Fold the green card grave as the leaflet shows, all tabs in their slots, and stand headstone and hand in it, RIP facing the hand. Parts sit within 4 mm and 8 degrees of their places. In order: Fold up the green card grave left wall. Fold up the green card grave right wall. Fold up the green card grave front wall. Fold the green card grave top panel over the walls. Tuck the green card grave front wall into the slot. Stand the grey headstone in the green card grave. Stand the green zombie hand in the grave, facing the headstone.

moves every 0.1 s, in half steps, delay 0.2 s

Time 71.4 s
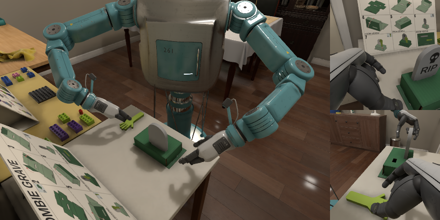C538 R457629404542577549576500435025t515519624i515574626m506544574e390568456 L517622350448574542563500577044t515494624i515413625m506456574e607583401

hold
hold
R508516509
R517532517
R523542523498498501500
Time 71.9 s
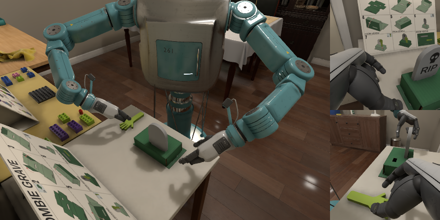C538 R457629404542576549576500435025t515519624i515574626m506544574e390569456 L518622350448574542563500577044t515494624i515413625m506456574e607583401

R523542523e503514498
R518538519e503512498
R512528514e503510501
R506516508
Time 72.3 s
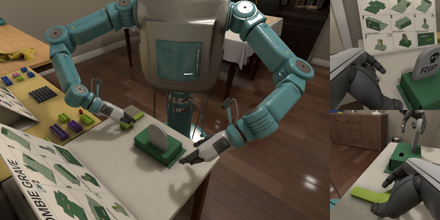C538 R461638409541577549576500435025t515519624i515574626m506544574e391572456 L517622350448574542563500577044t515494624i515413625m506456574e607583401

hold
hold
hold
hold
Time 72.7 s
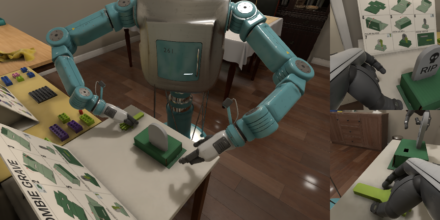C538 R462640410541577548576500435025t516519624i515574625m506544574e391573456 L518622350448574542563500577044t515494624i515413625m506456574e607583401

Rt499506500i500494500
Rt499512500i500489500
Rt499512500i500487500
Rt499506500i500496500
Rt500511497i501487496m500500498
Rt501521492i503477491m500500497
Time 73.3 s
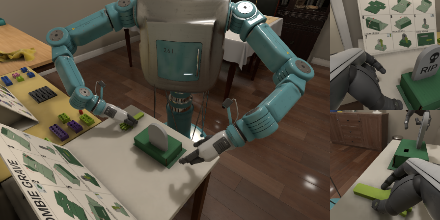C538 R463640410541577548576500435011t516528625i516566626m506543574e391573456 L518622350448574542563500577044t515494624i515413625m506456574e607583401

Rt502528489i505471488m500500497
Rm500500497
Rm500500497
Rm500500497
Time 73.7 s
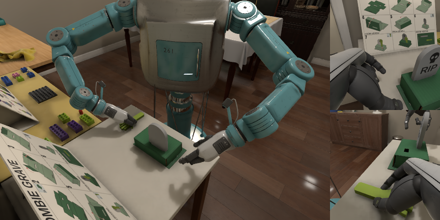C538 R463640410542577548576500435008t516530624i515563625m506544571e391573456 L518622350448574542563500577044t515494624i515413625m506456574e607583401

Ri505474489m500500497
Rt502525490m500500497
Rt501524491i504475490m500500497
R498500501t501523491i504476490m500500497
R498478501496500505500i504476491m500500497
R500454500491500508500t501523492i504477491
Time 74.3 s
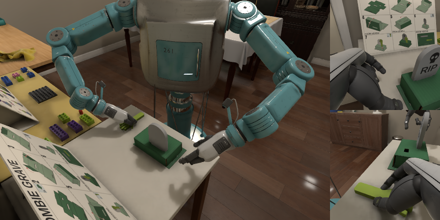C538 R463640410542577548576500435008t516531624i515563625m507544566e391573456 L518622350448574542563500577044t515494624i515413625m506456574e607583401

R507440495483500514500t501516495i503483494m500501498
R515440490478500518500t501517494i504481493
R520448486474500523500t501520493i504479492
R522458482473498524500t502522492i504477491e498456487
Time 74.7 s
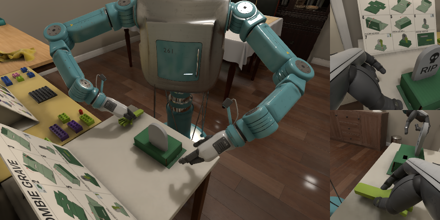C538 R463631409535584541576500435009t516530624i515563625m507544563e388566458 L517622350448574542563500577044t515494624i515413625m506456574e607583401

R524466481473498524500t501517495i502482494
R525470480473500524500t501510497i501488496
R525472480472500522500
R525472480470500523500
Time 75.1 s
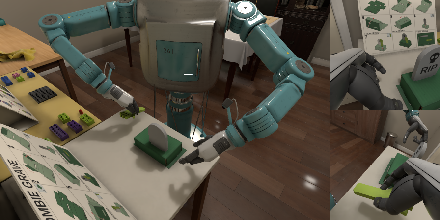C538 R467623405520595524577500436009t516530624i516563625m507545563e389557455 L517622350448574542563500577044t515494624i515413625m506456574e607583401

R525472480470500523500i501489497
R525474480471500525500
R525478480473500524500t501512497i501488497
R524482479473500524500
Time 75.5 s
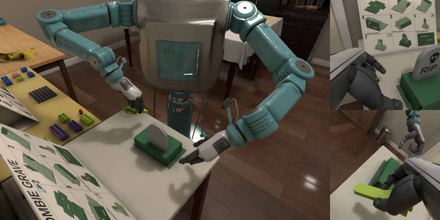C538 R472617400503600503577500436010t516530624i515563625m507545563e392553449 L517622350448574542563500577044t515494624i515413625m506456574e607583401

R526486477470500523500e530492455
R527488479470500523500
R527490479471500525500
R527492479471500525500
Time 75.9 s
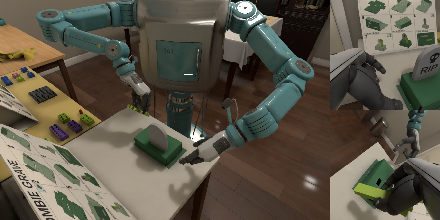C538 R477614395486597482577500436010t516530624i515564625m507545563e398552440 L517622350448574542563500577044t515494624i515413625m506456574e607583401

R526496477471498525500
R526498477473498524500t501510497i502489496
R526498477473500524500
R527500479470500523500
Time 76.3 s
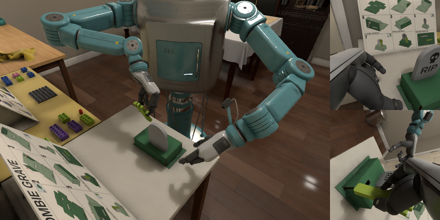C538 R481612389470588463577500436010t516530624i515564625m507545562e407554429 L517622350448574542563500577044t515494624i515413625m506456574e607583401

R525500480470500523500t501512497
R522502480474500523500t501514496i502487496
R517512483481500518500t501513497i502488497e550508473
R512520489486500512500
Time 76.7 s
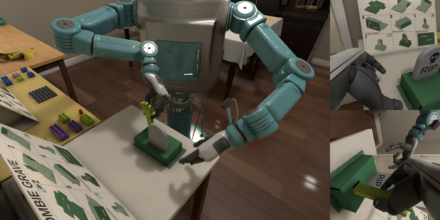C538 R486611384456572446577500436010t516529624i515563625m507545563e419556421 L517622350448574542563500577044t515494624i515413625m506456574e607583401

R507516495
R502508499
Rt501511497
Ri501488496
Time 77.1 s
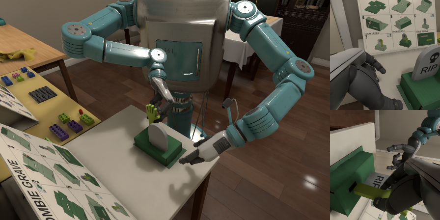C538 R488614382451564441577500436009t516530624i516564625m507545563e424558419 L518622350448574542563500577044t515494624i515413625m506456574e607583401

hold
R499502503497498499500t501510497
R499504506496496501500
R499508506
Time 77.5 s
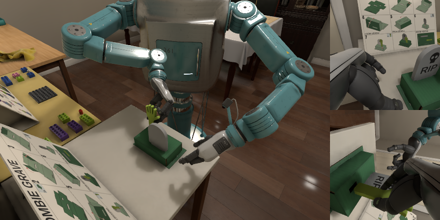C538 R488614382451564441577500436009t516530624i515564625m507545563e424559419 L517622350448574542563500577044t515494624i515413625m506456574e607583401

R499512503t501512497i502489497
R500514500
R500512500
R500510500
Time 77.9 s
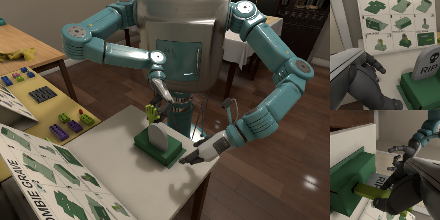C538 R488616383452563439578499438010t516529624i515563625m507545563e424560419 L518622350448574542563500577044t515494624i515413625m506456574e607583401

R501512502
R501512502
R501512502
R500512500
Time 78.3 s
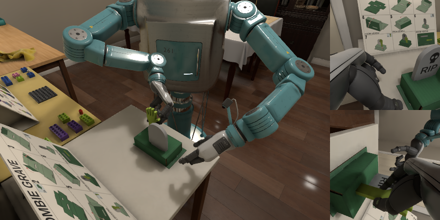C538 R488618383452563439578499438010t516530624i516564625m507545563e424562419 L517622350448574542563500577044t515494624i515413625m506456574e607583401

R500512500498500501500
R500512500
R501512502
R501512502
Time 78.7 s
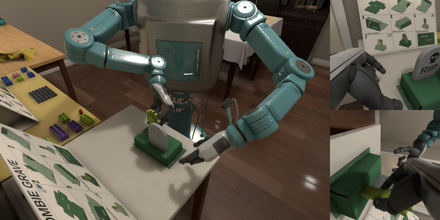C538 R488621383452562438578499438010t516530624i516564625m507545563e425564419 L517622350448574542563500577044t515494624i515413625m506456574e607583401

R500512500
R500512500e503502498
R500512500
R500510500
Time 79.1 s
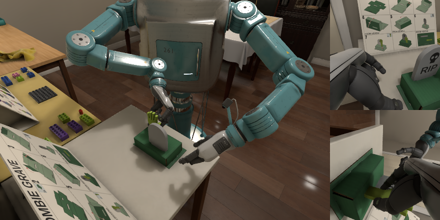C538 R488623383452562438578499438010t516530624i516564625m507545563e425565419 L517622350448574542563500577044t515494624i515413625m506456574e607583401

R501512502
R501512502
R501512502
R500510500
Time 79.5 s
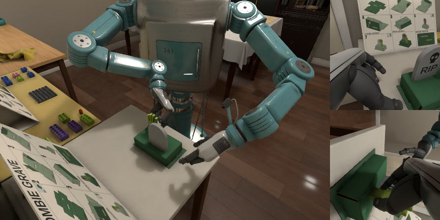C538 R488626383452562438578499438010t516530624i516564625m507545563e426567419 L517622350448574542563500577044t515494624i515413625m506456574e607583401

hold
Rt502513496i501487496
R500500500t503516495i502484495
Rt503517495i503483495
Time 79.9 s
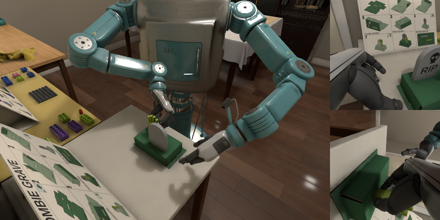C538 R489627383452562438578499438009t515530624i515564625m507545563e426568419 L518622350448574542563500577044t515494624i515413625m506456574e607583401

Ri503483494
hold
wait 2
Rt502511497i502489497
Rt500503499i500497499
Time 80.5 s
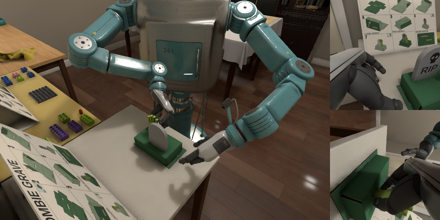C538 R489627383452562438578499438010t516529624i515564625m507545563e426567419 L517622350448574542563500577044t515494624i515413625m506456574e607583401

Rt500499500i500501500
Rt500499500i500501500
Rt500498500i500502500
Rt500498500i500502500
Rt500493500i500507500m500499503
Rt500489500i500511500m500499507
Ri500509500m500498507
Rm500499507
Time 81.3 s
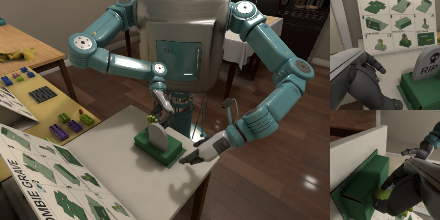C538 R489627383452562438578499438018t515524624i515570625m507544564e426567419 L517622350448574542563500577044t515494624i515413625m506456574e607583401

Rm500500505
hold
Rm500501502
hold
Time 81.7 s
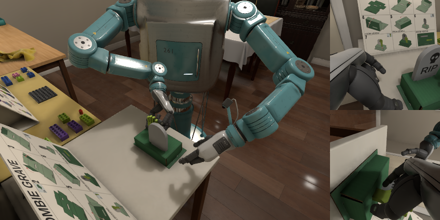C538 R489627383452562438578499438028t515517624i515577625m507543573e426567419 L518622350448574542563500577044t515494624i515413625m506456574e607583401

hold
R509492513 L511490498
R520480525 L521480495
R527470532 L529472492
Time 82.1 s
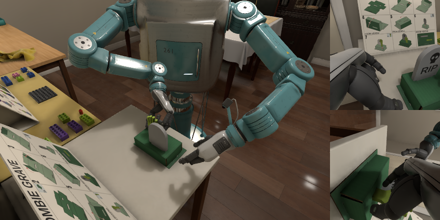C538 R489626384452562438578499438029t515516624i515577625m507544574e426568419 L518621350448574542563500577044t515494624i515413625m506456574e608583401

R527464532 L532472493
R524464527 L527476493
R516468520 L521482495
R510480510 L511488498
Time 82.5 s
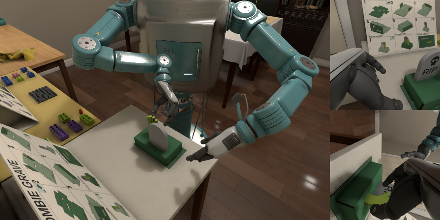C538 R495620391452562438578499438029t515516624i515577625m507544574e431567417 L524616349448574542563500578044t515494624i515413625m506456574e611580402

hold
R500500500
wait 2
R514476503505500494500t500494500i500506500e504484495
R528450505514500488500t500489500i500512500e505472494
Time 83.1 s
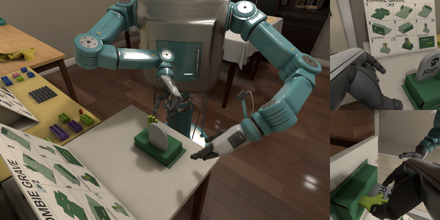C538 R496617392452562438578499438029t515516624i515577625m507544574e432567416 L526614348448574542563500577044t515494624i515413625m506456574e612579402

R542426508520500484500t500484500i500516500e509464492
R546418510524500481500t500485500i500514500e509464492
R540426509520500484500i500509500e512468492
R531446506515500487500
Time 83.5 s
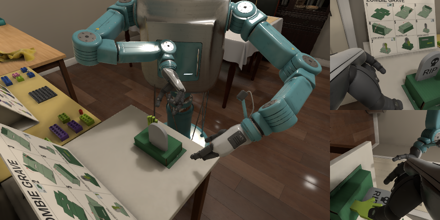C538 R502606394458573446578499438048t515504624i515591626m507544574e434560415 L526614348448574542563500577044t515494624i515413625m506456574e612579402

R517470503
hold
hold
hold
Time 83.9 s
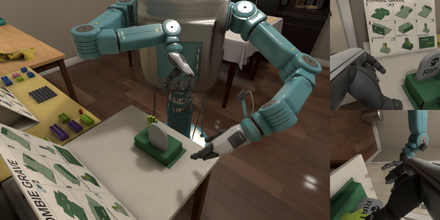C538 R508597395464580453578499437059t515497624i515597626m507544574e436557414 L526614348448574542563500577044t515494624i515413625m506456574e612579402

hold
hold
hold
hold
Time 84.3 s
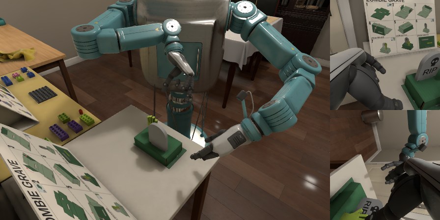C538 R508597395463580452578498437059t515497624i515597626m507544574e436557414 L526614348448574542563500577044t515494624i515413625m506456574e612579402

hold
hold
hold
hold
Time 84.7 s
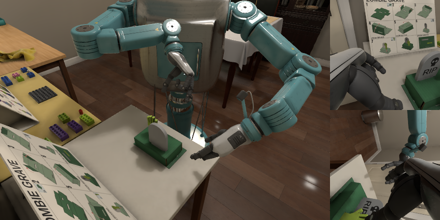C538 R508597395463580452578498437059t515497624i515597626m507544574e436557414 L526614348448574542563500577044t515494624i515413625m506456574e612579402

done
